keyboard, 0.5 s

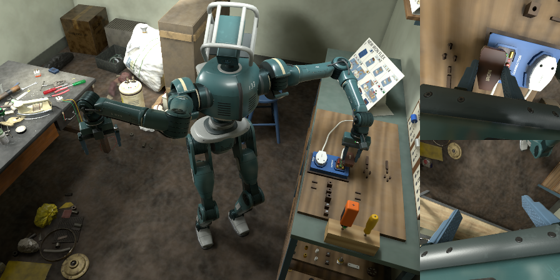R -406 908 915, 0 100 0, 93 0 36, 110. L 634 1144 1075, -4 99 -13, -94 0 33, 41. Base. Camera 1253, 0 69 72, 100 0 0

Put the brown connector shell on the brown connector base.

L> a1 f4 e1 x10
